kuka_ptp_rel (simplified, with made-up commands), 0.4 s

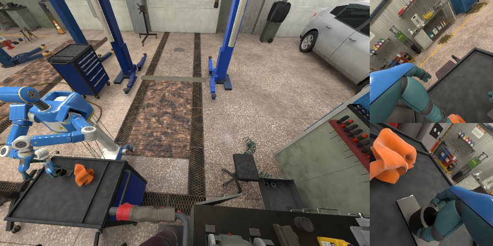R joints 62 20 -66 106 -148 85 -115, 487 127 1116, 0 0 -100, 91 42 0, 51, tips 15 10 124, 21 76 125, 4 76 125. L joints 67 76 -29 113 77 -95 48, 546 257 1407, 0 0 -100, -100 0 0, 96, tips 15 12 123, 21 -106 124, 4 -106 125. Torso joints 817. Base. Camera 740 1269 2273, -60 -3 -80, -6 100 1

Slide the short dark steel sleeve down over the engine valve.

R: PTP_REL {A1 -0.04, A2 -0.07, A3 -0.07, A4 -0.10, A5 -0.05, A6 -0.06, A7 0.02}
R: GRIP(63.9)
R: SET_thumb({thumb_x -1.3, thumb_y -25.3, thumb_z 2.3})
R: SET_index({index_x 0.6, index_y 22.2, index_z 2.5})
R: SET_middle({middle_x -0.5, middle_y 17.0, middle_z 1.6})
L: PTP_REL {A1 0.02, A2 -0.07, A3 -0.06, A4 -0.13, A5 -0.05, A6 0.02, A7 -0.08}
